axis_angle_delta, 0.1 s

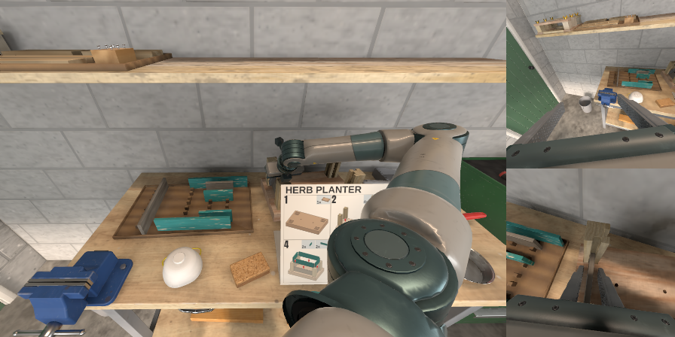R 454 -604 980, 42 -33 -85, -62 -79 0, 34. L 332 328 1397, 76 -34 -55, -42 -91 -2, 128. Base. Head -49 35. Camera 110 -67 1491, 54 -61 -57, -75 -66 0

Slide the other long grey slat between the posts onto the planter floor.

right position: 0.0 0.0 1.6; rotation: 0.55 -0.83 -0.11 0.1
left position: 0.0 0.0 0.0; rotation: -0.96 -0.26 -0.09 0.1
base: 0.0 0.0 0.0
head: 0.1 0.0
